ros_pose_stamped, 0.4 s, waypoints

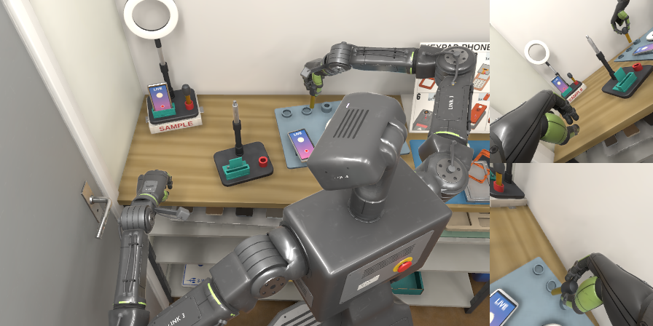R 597 -262 138, 1 -1 -100, 100 -3 1, 22, tips 16 27 124, 24 62 125, 6 64 125, -10 42 56, -22 42 51. L 458 301 126, 37 -20 -90, -78 45 -43, 4, tips 15 -37 124, 24 -56 125, 6 -56 125, -10 -40 66, -22 -39 60. Base. Camera -313 385 1148, 57 -24 -78, -45 -89 -5
right_pose: {position: {x: 0.5971, y: -0.2616, z: 0.1377}, orientation: {x: 0.717, y: 0.697, z: -0.003, w: 0.007}}
right_gripper: {position: 0.0216}
right_thumb: {thumb_x: 0.0156, thumb_y: 0.0265, thumb_z: 0.1244}
right_index: {index_x: 0.0236, index_y: 0.0617, index_z: 0.1249}
right_middle: {middle_x: 0.0063, middle_y: 0.0645, middle_z: 0.1252}
right_ring: {ring_x: -0.0098, ring_y: 0.0425, ring_z: 0.0558}
right_little: {little_x: -0.0219, little_y: 0.0416, little_z: 0.0506}
left_pose: {position: {x: 0.4583, y: 0.3012, z: 0.1258}, orientation: {x: -0.490, y: 0.844, z: -0.187, w: 0.113}}
left_gripper: {position: 0.0043}
left_thumb: {thumb_x: 0.0148, thumb_y: -0.0371, thumb_z: 0.1242}
left_index: {index_x: 0.0235, index_y: -0.0564, index_z: 0.1253}
left_middle: {middle_x: 0.0063, middle_y: -0.0564, middle_z: 0.1250}
left_ring: {ring_x: -0.0099, ring_y: -0.0398, ring_z: 0.0662}
left_little: {little_x: -0.0215, little_y: -0.0389, little_z: 0.0600}
base: {forward: 0.0000, left: 0.0000, turn_left: 0.000}

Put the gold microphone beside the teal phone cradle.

right_pose: {position: {x: 0.5567, y: -0.1694, z: 0.1357}, orientation: {x: 0.680, y: 0.733, z: -0.013, w: 0.014}}
right_gripper: {position: 0.0065}
right_thumb: {thumb_x: 0.0166, thumb_y: 0.0435, thumb_z: 0.1194}
right_index: {index_x: 0.0225, index_y: 0.0547, index_z: 0.1229}
right_middle: {middle_x: 0.0063, middle_y: 0.0545, middle_z: 0.1212}
right_ring: {ring_x: -0.0099, ring_y: 0.0427, ring_z: 0.0556}
right_little: {little_x: -0.0211, little_y: 0.0408, little_z: 0.0512}
left_pose: {position: {x: 0.4584, y: 0.3018, z: 0.1255}, orientation: {x: -0.490, y: 0.844, z: -0.187, w: 0.113}}
left_gripper: {position: 0.0045}
left_thumb: {thumb_x: 0.0149, thumb_y: -0.0367, thumb_z: 0.1240}
left_index: {index_x: 0.0236, index_y: -0.0560, index_z: 0.1255}
left_middle: {middle_x: 0.0063, middle_y: -0.0565, middle_z: 0.1248}
left_ring: {ring_x: -0.0099, ring_y: -0.0397, ring_z: 0.0661}
left_little: {little_x: -0.0213, little_y: -0.0389, little_z: 0.0601}
base: {forward: -0.0001, left: -0.0001, turn_left: 0.000}
